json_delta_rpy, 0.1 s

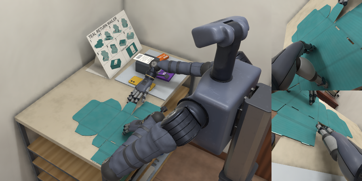R 529 -199 803, -10 16 -98, 11 98 15, 30, tips 57 103 74, 27 143 97, 4 153 102, -18 144 97, -40 120 89. L 380 53 832, 4 0 -100, -100 -9 -5, 96, tips 14 13 123, 21 -106 124, 4 -109 124, -13 -107 122, -28 -104 102. Base. Camera -254 873 1980, 48 -61 -64, -78 -62 0

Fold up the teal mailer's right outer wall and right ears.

{"right": {"position": {"x": -10.1, "y": 8.2, "z": 7.7}, "rotation": {"roll": 1.2, "pitch": 0.9, "yaw": -2.0}}, "left": {"position": {"x": 0.1, "y": -0.1, "z": -0.6}, "rotation": {"roll": -0.4, "pitch": 0.4, "yaw": 0.1}, "middle": {"middle_x": 0.2, "middle_y": 1.2, "middle_z": 0.8}}}
